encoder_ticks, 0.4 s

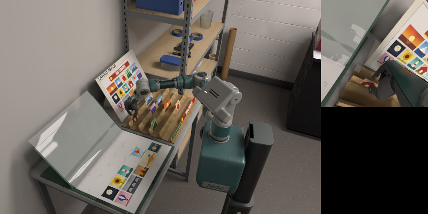R joints 84 75 -87 101 68 -71 48, 529 -384 54, -18 3 -98, 93 -31 -19, 10, tips 15 29 124, 16 64 125, 7 44 74, -10 40 66, -22 39 59. Torso joints 655. Base. Camera 117 784 1084, 16 -77 -62, -97 -23 3
3008,2907,1062,3201,2820,1243,2590,10,15,29,124,16,64,125,7,44,74,-10,40,66,-22,39,59,655,0,0,2048

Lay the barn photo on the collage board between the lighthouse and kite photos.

3009,2907,1062,3201,2820,1242,2590,4,15,33,124,15,60,125,7,44,75,-10,40,65,-21,39,59,655,0,0,2048
